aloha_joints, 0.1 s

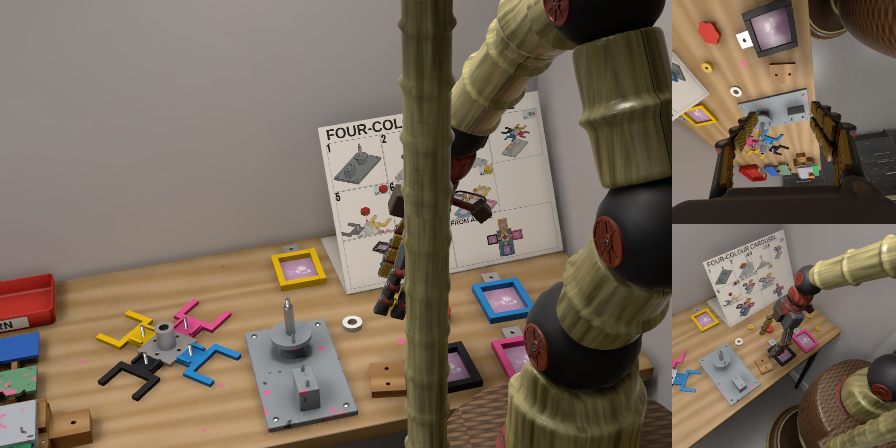R joints -13 -26 48 117 32 39 -96, 360 174 190, 3 35 -94, -100 9 0, 85. Torso joints 260. Camera -799 341 1059, 84 -7 -54, -11 -99 -5
[-0.233, -0.458, 0.841, 2.038, 0.560, 0.678, -1.683, 0.65, 0.260]

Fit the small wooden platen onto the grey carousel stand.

[-0.231, -0.465, 0.832, 2.038, 0.550, 0.692, -1.672, 0.65, 0.239]
